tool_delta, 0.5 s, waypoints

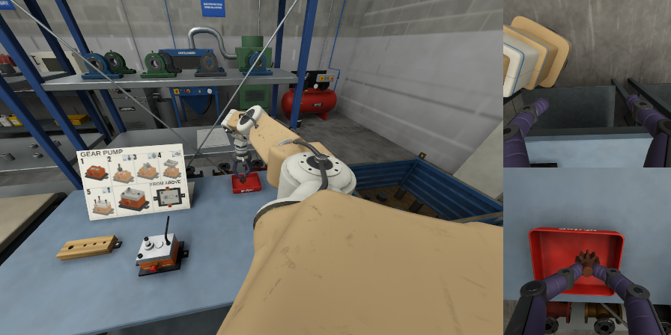R -44 537 665, 0 100 0, -99 0 -17, 8, tips 0 -12 146, 0 12 146. L -442 431 -178, 0 100 2, -98 0 -18, 97, tips 0 57 146, 0 -56 146. Base. Head -70 36. Camera 622, 0 59 81, 100 0 0

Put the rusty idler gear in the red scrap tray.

R501500513500500501492t500517492i500476487 L500499500500500500499t500500500i500500500
